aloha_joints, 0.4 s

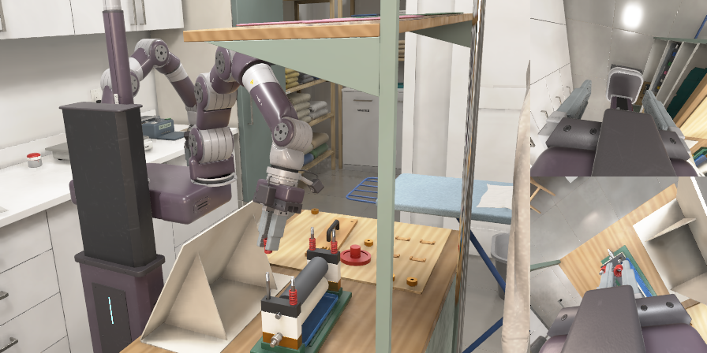R joints 123 22 25 80 -26 51 93, -252 -533 257, -33 11 -94, 34 94 -1, 16. L joints -8 23 25 97 0 36 8, 442 134 178, 0 0 -100, 0 -100 0, 94. Torso joints 771. Base. Camera -1117 -1024 693, 83 47 -28, 48 -88 -5
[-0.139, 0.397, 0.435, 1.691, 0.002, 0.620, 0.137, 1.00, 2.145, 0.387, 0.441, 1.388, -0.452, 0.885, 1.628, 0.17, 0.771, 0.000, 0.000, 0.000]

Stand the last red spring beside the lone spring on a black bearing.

[-0.138, 0.396, 0.436, 1.692, 0.001, 0.619, 0.138, 1.00, 2.161, 0.440, 0.464, 1.365, -0.479, 0.836, 1.661, 0.00, 0.771, 0.000, 0.000, 0.000]
